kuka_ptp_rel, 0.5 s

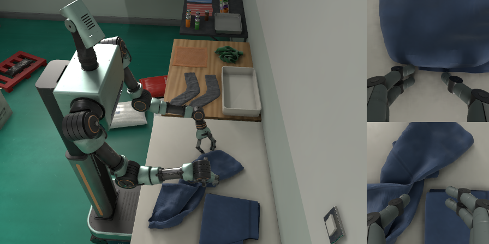R joints 18 1 91 21 -99 6, 539 -164 157, 13 34 -93, 99 -5 12, 59, tips 0 -39 145, 12 38 147, -12 37 147. L joints 14 -3 69 23 -66 28, 553 117 23, 29 -41 -87, -83 -57 0, 43, tips 0 31 145, 12 -29 147, -12 -30 147. Torso joints 832. Base. Camera 462 -852 1336, -4 67 -74, 100 7 1

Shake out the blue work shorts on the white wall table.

L: PTP_REL {A1 1.20, A2 -1.72, A3 -0.76, A4 -4.86, A5 -0.80, A6 1.69}
L: GRIP(44.0)
L: SET_middle({middle_x 0.0, middle_y -1.0, middle_z -0.2})
